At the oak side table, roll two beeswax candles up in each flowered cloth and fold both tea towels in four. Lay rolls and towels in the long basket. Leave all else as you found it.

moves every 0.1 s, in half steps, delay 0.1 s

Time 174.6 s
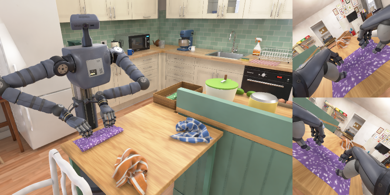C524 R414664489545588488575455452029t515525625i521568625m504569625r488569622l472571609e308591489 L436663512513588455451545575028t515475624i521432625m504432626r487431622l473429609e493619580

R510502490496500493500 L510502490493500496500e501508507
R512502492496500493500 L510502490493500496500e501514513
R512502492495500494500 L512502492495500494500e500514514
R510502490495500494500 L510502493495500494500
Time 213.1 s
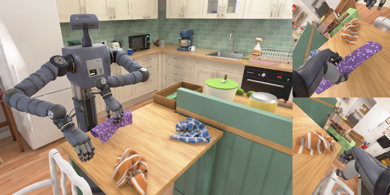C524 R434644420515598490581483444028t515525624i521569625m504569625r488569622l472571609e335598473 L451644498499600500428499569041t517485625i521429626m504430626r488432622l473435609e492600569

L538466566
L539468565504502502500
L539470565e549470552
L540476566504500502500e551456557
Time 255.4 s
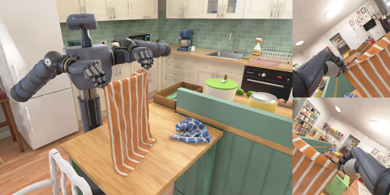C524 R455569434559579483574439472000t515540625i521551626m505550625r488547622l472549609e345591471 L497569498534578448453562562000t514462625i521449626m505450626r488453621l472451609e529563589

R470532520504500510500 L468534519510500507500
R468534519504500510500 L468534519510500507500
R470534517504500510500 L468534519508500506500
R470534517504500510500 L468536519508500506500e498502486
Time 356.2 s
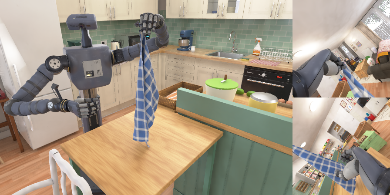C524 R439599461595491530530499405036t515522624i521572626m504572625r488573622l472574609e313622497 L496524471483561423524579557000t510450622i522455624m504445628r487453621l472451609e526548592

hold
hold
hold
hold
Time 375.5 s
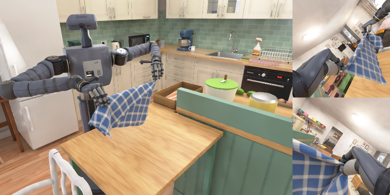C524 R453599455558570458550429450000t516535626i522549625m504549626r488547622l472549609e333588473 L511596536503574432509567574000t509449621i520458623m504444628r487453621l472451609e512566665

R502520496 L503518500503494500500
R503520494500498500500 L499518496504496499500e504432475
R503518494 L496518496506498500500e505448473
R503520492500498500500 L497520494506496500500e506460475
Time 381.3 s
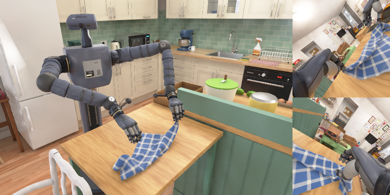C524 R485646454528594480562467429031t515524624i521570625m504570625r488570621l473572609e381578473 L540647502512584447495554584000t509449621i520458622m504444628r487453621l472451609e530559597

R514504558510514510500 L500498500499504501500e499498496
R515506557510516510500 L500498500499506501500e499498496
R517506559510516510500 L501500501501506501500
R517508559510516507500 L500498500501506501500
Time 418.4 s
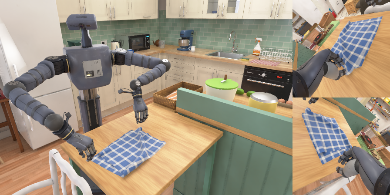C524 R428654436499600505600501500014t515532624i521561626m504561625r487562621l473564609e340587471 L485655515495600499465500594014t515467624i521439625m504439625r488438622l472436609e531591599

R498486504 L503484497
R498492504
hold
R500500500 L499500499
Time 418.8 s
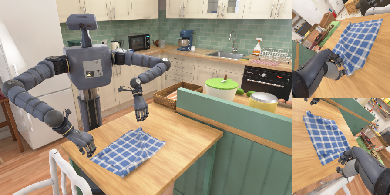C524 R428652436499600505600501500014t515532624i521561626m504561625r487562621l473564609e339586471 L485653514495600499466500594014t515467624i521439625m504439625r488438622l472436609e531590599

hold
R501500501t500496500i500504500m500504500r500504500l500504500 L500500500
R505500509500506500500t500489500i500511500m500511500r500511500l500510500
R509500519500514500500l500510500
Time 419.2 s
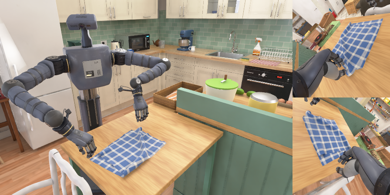C524 R428653437499600505600501500018t515530625i521563626m504564625r487564621l472566609e339586471 L485653514495600499466500594014t515467624i521439625m504439625r488438622l472436609e531590599

R515502530499520499500
R519506537499526499500e492476500
R520510539500528500500e503472497
R519512537501528499500
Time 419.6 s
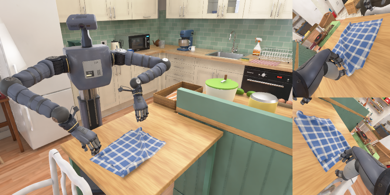C524 R432654443500600505599500483035t515522624i521572626m504572625r487573621l472575609e337582471 L485653514495600499466500594014t515467624i521439625m504439625r488438622l472436609e531590599

R517514536501528499500
R517516533500528500500
R519516532500530500500
R516518532501530499500
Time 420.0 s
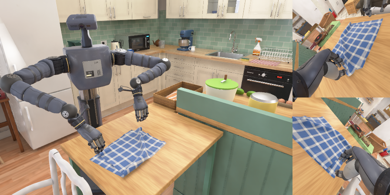C524 R437657452502600504592500460035t515522624i521572626m504572625r487573621l472575609e340579470 L485653514495600499466500594014t515467624i521439625m504439625r488438622l472436609e531590599

R513522526500528500500
R513524523500528500500
R512532519500526500500
R510538513500520500500
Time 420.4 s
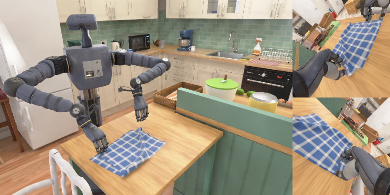C524 R439662457503600504583500444035t515522624i521572626m504572625r487573621l472575609e342583470 L485653514495600499466500594014t515467624i521439625m504439625r488438622l472436609e531590599

R505536509500510500500e514520500
R501530501
R499516499
hold
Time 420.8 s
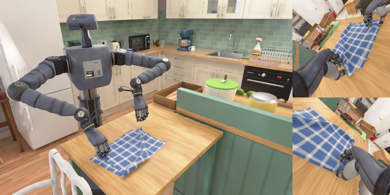C524 R440669458503600504578500438035t515522624i521572626m504572625r487573621l472575609e345589470 L485653514495600499466500594014t515467624i521439625m504439625r488438622l472436609e531590599

hold
hold
Rt500506500i500494500m500495500r500495500l500496500
hold
R500500500i500494500m500495500l500495500
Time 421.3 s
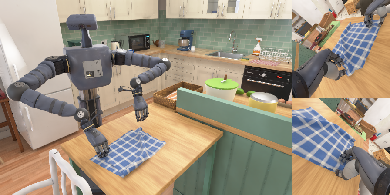C524 R440669458503600504579500438027t515526624i521568626m504569625r487569621l472572609e345589470 L485653514495600499466500594014t515467624i521439625m504439625r488438622l472436609e531590599

Rt500505500i500494500m500495500r500496500l500495500
Rt500504500i500494500m500495500r500496500l500495500
Rt500504500i500493500m500495500r500496500l500495500
Rt500504500i500493500m500495500r500496500l500494500
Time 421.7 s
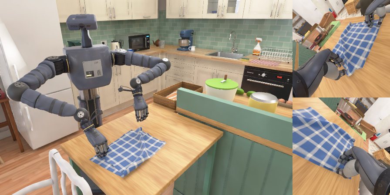C524 R440669458503600504579500438016t515531624i521560626m504563625r487565621l472566609e345589470 L485653514495600499466500594014t515467624i521439625m504439625r488438622l472436609e531590599

Rt500504500i500493500m500495500r500496500l500494500
Rt500505500i500493499m500495500r500496500l500494500
Rt499505500i500493499m500495500r500495500l500494500
Rt499505500i500494499m500495500r500495500l500494500
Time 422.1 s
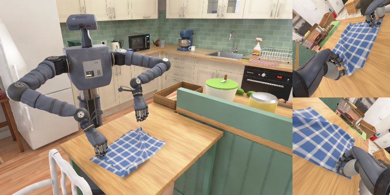C524 R440669458503600504579500438003t515536625i521552626m504556625r487559621l472558609e345589470 L485653514495600499466500594014t515467624i521439625m504439625r488438622l472436609e531590599

Rt500505500i500495499m500495500r500495500l501494500
Rt500506500m500495500r500495500l501494500
Rt500508500m500494500r500495500l500495500
Rt500507499i499497499m500496499r500494500
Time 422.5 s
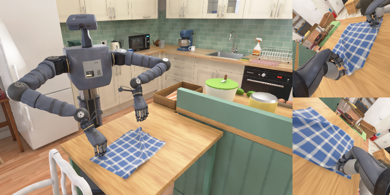C524 R440669458503600504579500438000t515537626i522551626m504552626r487553622l472551610e345589470 L485653514495600499466500594014t515467624i521439625m504439625r488438622l472436609e531590599

Rt501512496i499493497r500494500
Rt502521493i498489496m501493497
Rt503526491i498486494m501492496
hold
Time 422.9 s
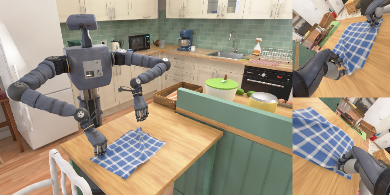C524 R440669458503600504579500438000t515539626i522551626m504550626r487547622l472549610e345588470 L485653514495600499466500594014t515467624i521439625m504439625r488438622l472436609e531590599

hold
Ri497487495
R499498499
R499494496500502500500
R499490493
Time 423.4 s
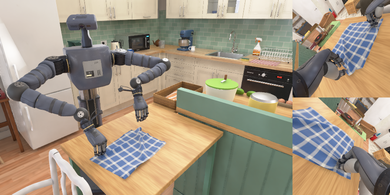C524 R440669457503600504578500438000t515540626i523550626m504550626r487547622l472549610e345588470 L485653514495600499466500594014t515467624i521439625m504439625r488438622l472436609e531590599

R496486490
R492488486
R491494481501498499500
R489498480
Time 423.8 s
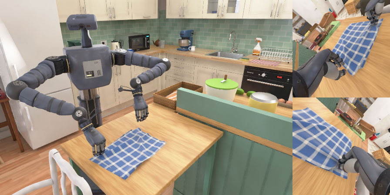C524 R439667455503600504578500438000t515540626i523550626m504550626r487547622l472549610e344587470 L485653514495600499466500594014t515467624i521439625m504439625r488438622l472436609e531590599

R491498479499496499500
R491498481499494499500
R491500481500494500500
R491502481
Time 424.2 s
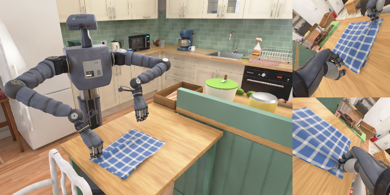C524 R436667450504600504581499441000t515540626i523550626m504550626r487547622l472549610e342585470 L485653514495600499466500594014t515467624i521439625m504439625r488438622l472436609e531590599

R492504483500498500500
R493506487500496500500
R495506491
R499504496
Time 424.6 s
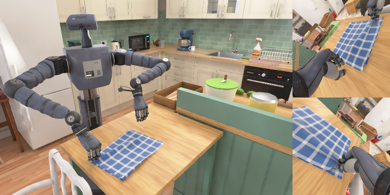C524 R435668447504600504582500443000t515540626i523550626m504550626r487547622l472549610e341585470 L485653514495600499466500594014t515467624i521439625m504439625r488438622l472436609e531590599

hold
hold
hold
R496502501t502519493i498490496m501496497r500502501l500502500
R494502503t501503498i499506501m500507500r500508501l498509501
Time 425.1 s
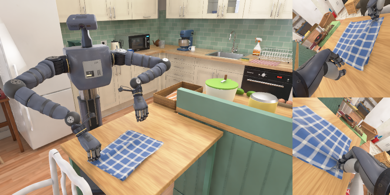C524 R435668447504600504582500443000t515540626i523550626m504550626r487547622l472550610e341585470 L485653514495600499466500594014t515467624i521439625m504439625r488438622l472436609e531590599

Rt500485499i499517501m500522501r499520502l499521501
R496500501t501479499i499520500m500524501r500521500l500522500
R494502503500498503500t500479500i499518500m500516499r501514499
R494502503t500489499i499510498r501508498l502507499
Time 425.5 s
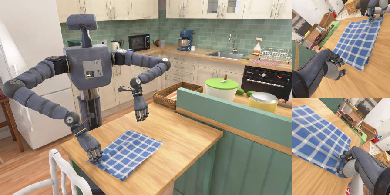C524 R434668447503600504582500443029t515526625i522568626m504572627r487567623l471571610e340585471 L485653514495600499466500594014t515467624i521439625m504439625r488438622l472436609e531590599

R496500501i499504499r500506499l501504499
R496500501
hold
Rl500501500
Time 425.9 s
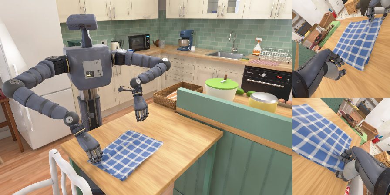C524 R433669448502600504582500443040t515519624i521574625m504575625r487575621l472577609e340585471 L485653514495600499466500594014t515467624i521439625m504439625r488438622l472436609e531590599

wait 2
R499488501 L504496493500504500500t500508500i500492500m500492500r500492500l500492500
R497476503499502499500e494484500 L509490483500508500500t500513500i500487500m500487500r500490499l500489500
R498462507500508497500 L514486474500512500500r500490500l500489500
R500456511501514499500 L517484465499516501500t500507500r500493500
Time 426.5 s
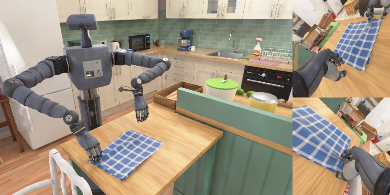C524 R432665448503600504582500442040t515519624i521574625m504575625r487575621l472577609e338582471 L486651511495600499470500595032t515476624i521429625m504429625r488430621l472428609e531588598

R502462514500518500500 L518486464499518501500
R507472519500520500500 L518486461500518500500
R511478520500522500500 L515488461500518500500e498484477
R512484522500522500500 L514490459499518499500e498484477
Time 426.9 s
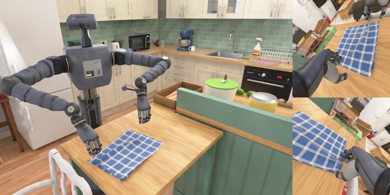C524 R433657452504600504572499431040t515519624i521574625m504575625r487575621l472577609e338582471 L490648503495600500483500599040t515481624i521426625m504426625r487425622l472424609e531585594

R512486522500520500500 L514492459499518499500e496488476
R513490523501520501500 L512494461500518500500
R515492522501522501500 L511494459499518501500
R515494522500522500500 L510496458499518501500
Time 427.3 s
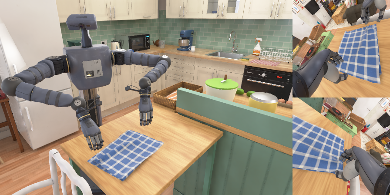C524 R436655456505600503562500421040t515519624i521574625m504575625r487575621l472577609e341582470 L492647495495600500495500600040t515481624i521426625m504426625r487425622l472424609e530584590

R516496520500520500500 L510498458500518500500
R518498522500520500500e535500497 L507498458500518500500
R515500522500522500500 L506500456499518499500
R514500520500522500500 L506504456499518499500
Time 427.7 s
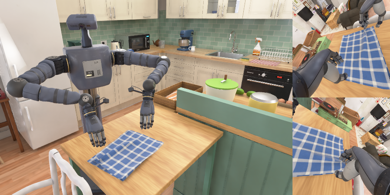C524 R440654461505600502546500411040t515519624i521574625m504575625r487575621l472577609e350583469 L494646484494600501511500599040t515481624i521426625m504426625r487425622l472424609e527583581

R516502520500520500500 L503506456500518500500
R516504520500520500500 L501508455500518500500
R516504520500522500500 L500512456500518500500
R516502520500522500500 L500516456500518500500
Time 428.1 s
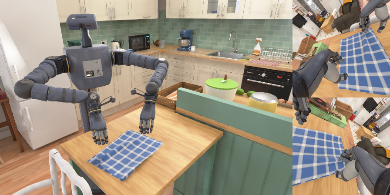C524 R443654465506600502533500406040t515519624i521574625m504575625r487575621l472577609e356585469 L495647475495600501523500597040t515481624i521426625m504426625r487425622l472424609e524586574

R518504522501520501500 L497516456499516499500
R518506522501520501500 L496518457499516499500
R516508520500522500500e542508507 L494518456499516499500
R516508520500522500500e544506508 L493520457500514500500
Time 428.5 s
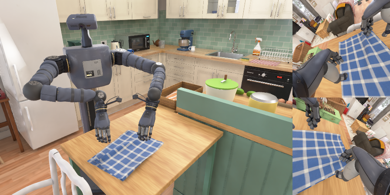C524 R447655469506600501517500401040t515519624i521574625m504575625r487575621l472577609e365588470 L494651466495600502536500593040t515481624i521426625m504426625r487425622l472424609e517591564

R518510522499520501500 L493522460500514500500
R518512522500520500500 L493522460499514499500
R516514520500520500500 L491522464499512499500
R514512517500518500500 L491520467500510500500
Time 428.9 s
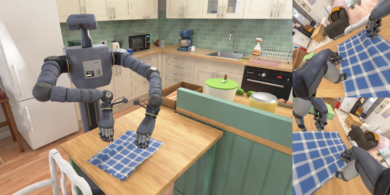C524 R452658474506600500498500400040t515519624i521574625m504575625r487575621l472577609e376592473 L492657455495600503547500588040t515481624i521426625m504426625r487425622l472424609e504596551

R511510512500514500500 L494516476500508500500
R508508509500508500500 L495512483499506499500
R505504506500504500500
hold
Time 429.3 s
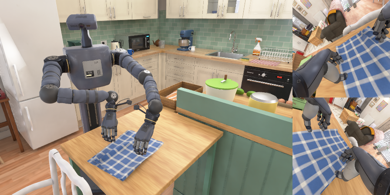C524 R454660477506600500490500401040t515519624i521574625m504575625r487575621l472577609e380594475 L491660451495600503552500585040t515481624i521426625m504426625r487425622l472424609e496597545

hold
hold
hold
hold
hold
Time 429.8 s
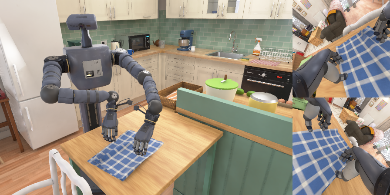C524 R454660477506600499489500401040t515519624i521574625m504575625r487575621l472577609e381594475 L491660450496600503552500585040t515481624i521426625m504426625r487425622l472424609e496597545

R499498499
hold
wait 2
R500506500 L500506500
R500514500 L499514501
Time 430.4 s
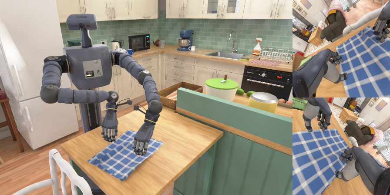C524 R454660476506600499489500401040t515519624i521574625m504575625r487575621l472577609e380594475 L491660450496600503552500585040t515481624i521426625m504426625r487425622l472424609e496598545

R501524501 L499524501
R501530501 L500528500
R501530501 L499528501
R503524500 L500526503
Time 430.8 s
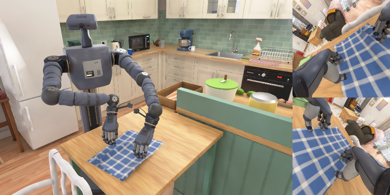C524 R454665477505600500489500401040t515519624i521574625m504575625r487575621l472577609e381597476 L491665451496600503552500585040t515481624i521426625m504426625r487425622l472424609e494600544

R501518501e506504503 L500520500501500501500
R500512500 L500514500
R499506499
hold
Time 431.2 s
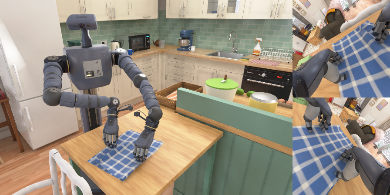C524 R455669477506600499489500401040t515519624i521574625m504575625r487575621l472577609e382598476 L490669451495600503552500585040t515481624i521426625m504426625r487425622l472424609e490602542

hold
hold
R500500500 L500500500
hold
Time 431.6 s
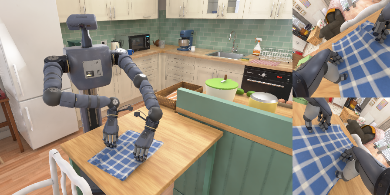C524 R454669477506600499489500401040t515519624i521574625m504575625r487575621l472577609e382599476 L491669451495600503552500585040t515481624i521426625m504426625r487425622l472424609e489602542

R500502500 L500502500
R500504500 L500506500
L499508501
R501504501 L499506501
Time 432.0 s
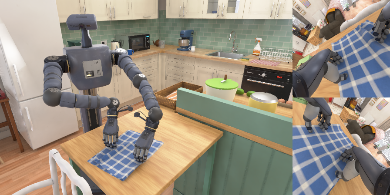C524 R454670476506600499489500401040t515519624i521574625m504575625r487575621l472577609e382599476 L491670451495600503552500585040t515481624i521426625m504426625r487425622l472424609e488602542

R501506501 L499506501
R500506500 L499508501500500500500m500499501
R500508500
hold
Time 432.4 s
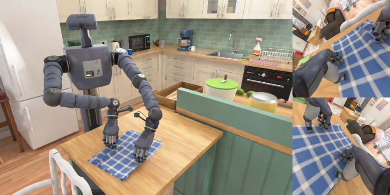C524 R455670477506600499489500401040t515519624i521574625m504575625r487575621l472577609e382599477 L490670451495600503552500585040t514481624i521426625m504426625r487425622l472424609e488602541

R500508500501500501500
Rt500501501
Lt501499500
hold
Rm500499501 Lm500498501
hold
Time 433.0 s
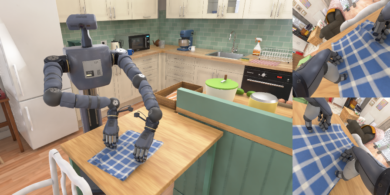C524 R455670477505600499489500401040t515520625i521574625m504575625r487575621l472577609e382599477 L490670451495600502552500585040t515481624i521426625m504426625r487425622l472424609e488602542

Rt500505500i500496500m500496500r500496500l500496500 Lt501495500i500504500m500503501r500505500l500504500
Rt500506500i500495500m500494500r500495500l500495500 Li500505500m500504500l500505500
Rt500507500i500495500r500495500l500495500 Lt500495500i500505500m500505500r500505500
R500508500t500507499i500495500m500495500r500495500l500495500 Lt500495500i500505500m500505500r500505500l500505500
Rt500507499i500495500m500495500r500495500l500495500 Li500505500m500505500r500505500l500505500
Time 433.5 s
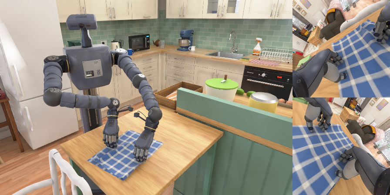C524 R455670477505600500489500401030t515523625i521569626m504569625r487569621l472571609e382599477 L490670451495600502552500585031t515477625i521432625m504431625r488431622l472429609e488602542

Rt500507499i500494500m500495500r500495500l501495500 L500510500t500495500i500505500m500505500r500505500l500505500
Ri500494500m500495500r500495500l501495500 Lt500494500i500506500m500505500r500506500l500506500
Rt500505500i500494500m500495500r500495500l500495500 L501508501t500493500i500506500r500506500l500506500
Rt500504500i500494500m500495500r500495500l500495500 Lt500497499i500506499m500505500r500506500l501506500
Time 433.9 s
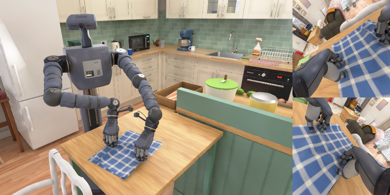C524 R455670477505600499489500401020t515528624i521562626m504565625r487563621l473565609e382599477 L490670451495600503552500585024t515475625i521438626m504435625r487438622l472436609e488602541

Rt500505500i500494500m500495500r500495500l500495500 Li500506500m500505500r500506500l501506500
R500510497t500506500i500494500m500495500r500495500l500495500 Li500505500m500505500r500506500l500506500
Rt500506500i500493500m500495500r500495500l500495500 Li500505500m500505500r500506500l500506500
R499508499t500502499i500493499m500495500r500495500l500495500 Li500506500m500505500r500506500l500506500
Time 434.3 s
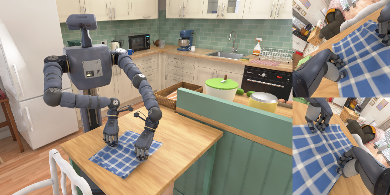C524 R455670477505600500489500401011t515531625i521555626m504559625r487557622l472559609e382599477 L490670451495600503552500585016t515473624i521445626m504440625r487445622l472443610e488602542

Rt500501499i500492498m500495500r500495500l500495500 L503510500i500505500m500505500r500506500l500506500
Rm500494500r500495500l500495500 Li500506498m500505500r500505499l500505500
Rm500494500r500495500l500494500 Li500505498m500504500
Rm500494500r500495500 Lm500504500
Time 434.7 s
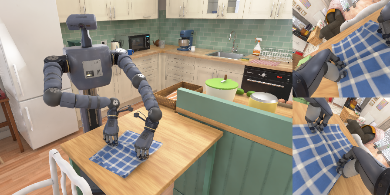C524 R455670476505600499489500401004t515531625i521548625m504552626r487550622l472551610e382599477 L490670451495600503552500585010t515474624i521453624m504446625r487452621l472451610e488602541

Rt500507498m500498499 Lm500504500r500501500
Rt501518495i499493497m501497498 L501508501m500504500
Rt503528490i498487494m501494496 Lm500504500
R500508500t503529488i498485493 Lm500504500
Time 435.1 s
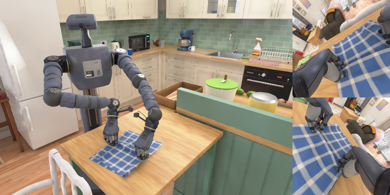C524 R455670477505600499489500401000t516535624i522548625m505549624r487547622l472549609e382600477 L490670451495600503552500585007t515474624i521453624m504450625r487453621l472451610e488602541

R500508500m500494497 Lt501486497i499502499m501501499
Rt502528488 Lt502476493i499507497m501503498
Rm500493497 L504510502t503469489i499511495m501505497
Rt503528488i496484492 Li499511495m500506497
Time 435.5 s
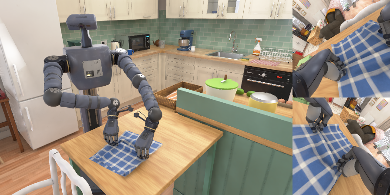C524 R455670477505600499489500401000t515536624i523548625m504549624r487547622l472549609e382600477 L490670451495600503552500585000t516468623i520454624m504451624r487453621l472451610e488602541

Rt503528488 Li500513494m500506497
R500510500t503528488m501493497 Lt503474490m500506498
Lt502473489i500515493m501507497
hold
Li500516493m501507497
Lt502473489
